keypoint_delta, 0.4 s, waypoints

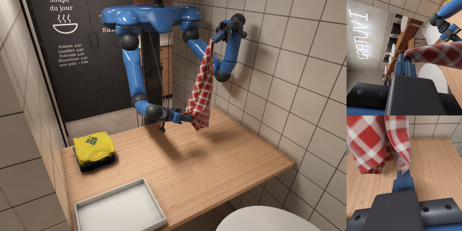R 90 614 977, 81 43 41, 52 -16 -84, 2. L 206 230 1088, -62 29 -73, 12 95 28, 2. Base. Camera 829, 1 52 86, 100 -1 0

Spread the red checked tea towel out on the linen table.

R475448503505534444497531451 L503504510527498479529507481 B500500500
